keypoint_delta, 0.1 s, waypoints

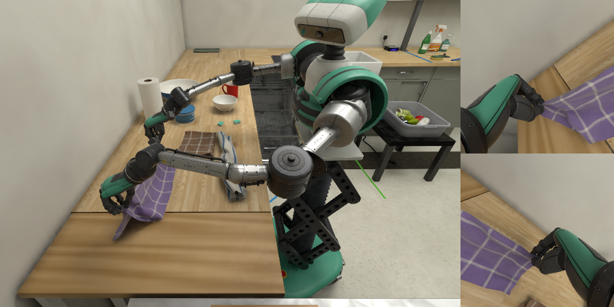R -311 529 850, -11 99 1, -99 -11 0, 0, tips 13 39 124, 22 52 126, 4 51 126, -12 47 122, -27 48 109. L -323 527 504, -12 99 0, 99 12 1, 0, tips 14 -35 125, 22 -48 125, 4 -50 125, -12 -47 122, -28 -49 109. Base. Camera 1557, -1 57 82, 100 1 0

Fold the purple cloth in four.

R491468500502501499502501499t504519492i498487495m500494497r500500500l500500500 L506469491493500501484497501t503476491i497511495m500505497r500500500l500500500 B499500500
